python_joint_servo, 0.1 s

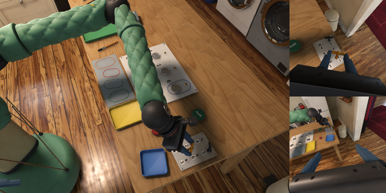R joints 53 33 -32 139 -124 86 30, 623 -37 283, 59 62 -51, 72 -69 0, 110. L joints 99 57 -102 102 -119 68 67, 898 396 110, 55 16 -82, 27 -96 0, 39. Torso joints 542. Camera 952 98 838, -35 45 -82, 84 55 -5
right.servo_j([0.926, 0.569, -0.561, 2.420, -2.167, 1.509, 0.518])
right.gripper.move(0.110)
left.servo_j([1.730, 1.003, -1.788, 1.779, -2.075, 1.187, 1.174])
left.gripper.move(0.039)
torso.move(0.542)

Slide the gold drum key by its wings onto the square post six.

left.servo_j([1.687, 1.027, -1.796, 1.805, -2.296, 1.103, 1.276])
left.gripper.move(0.000)
